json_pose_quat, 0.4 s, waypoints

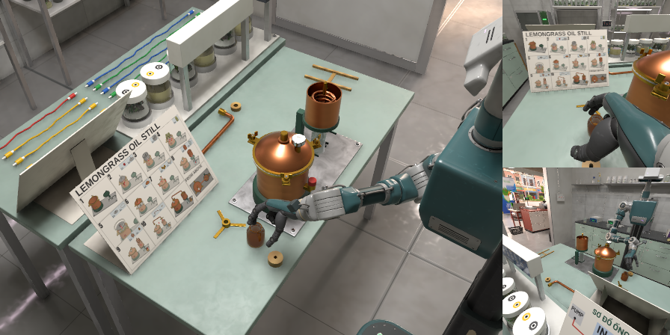R 470 160 121, 23 55 -80, 94 -35 3, 69, tips 15 5 125, 24 88 126, 6 89 126, -10 40 66, -21 39 59. Base. Camera -18 828 1250, 42 -54 -73, -80 -61 -1
{"arm": {"position": [0.470, 0.160, 0.121], "rotation": [0.168, -0.776, -0.545, -0.269], "gripper": 0.069, "thumb": [0.015, 0.005, 0.125], "index": [0.024, 0.088, 0.126], "middle": [0.006, 0.089, 0.126], "ring": [-0.010, 0.040, 0.066], "little": [-0.021, 0.039, 0.059]}, "base": [0.000, 0.000, 0.000]}

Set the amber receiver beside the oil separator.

{"arm": {"position": [0.518, 0.124, 0.091], "rotation": [0.198, -0.786, -0.488, -0.324]}}
